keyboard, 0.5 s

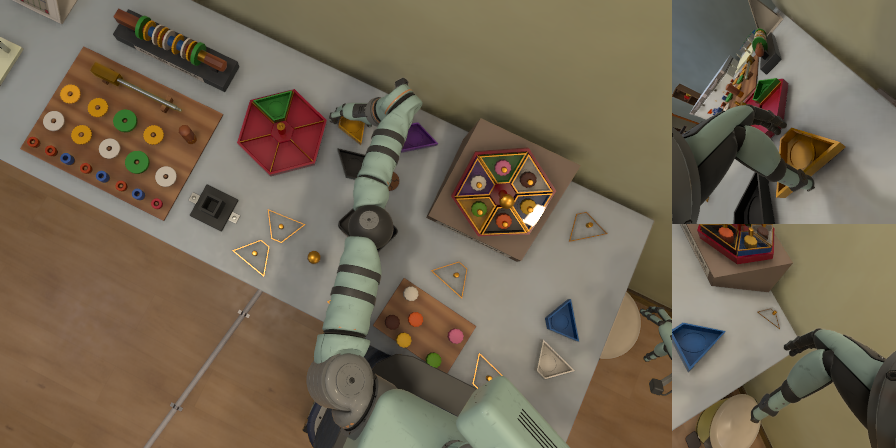R 700 1132 -62, 0 100 -1, 7 1 100, 81, tips 13 -10 103, 18 89 104, 3 90 105. L 69 1248 460, -2 100 0, 99 2 -16, 74, tips 13 4 104, 20 -83 105, 5 -82 105. Base. Camera 1279, 2 99 16, 100 -2 0

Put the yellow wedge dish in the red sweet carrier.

L> f8 s1 x4 thumb 0 -3 0 index 0 3 0 middle 0 2 0
